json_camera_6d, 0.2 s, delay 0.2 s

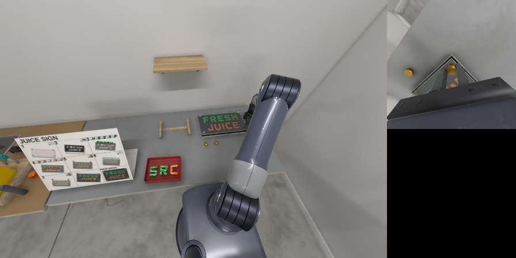R 364 -18 891, 1 61 79, -33 75 -58, 25. Base. Head -8 52. Camera 749, 0 -61 -79
{"arm": {"position": [0.364, -0.018, 0.891], "rotation": [0.945, 0.256, -0.205, -0.328, 0.747, -0.579], "gripper": 0.025}, "base": [0.000, 0.000, 0.000], "head": [-0.139, 0.909]}

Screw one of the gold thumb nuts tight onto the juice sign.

{"arm": {"position": [0.364, -0.017, 0.890], "rotation": [0.328, 0.745, -0.580, -0.945, 0.262, -0.196], "gripper": 0.015}, "base": [0.000, 0.000, 0.000], "head": [-0.138, 0.909]}
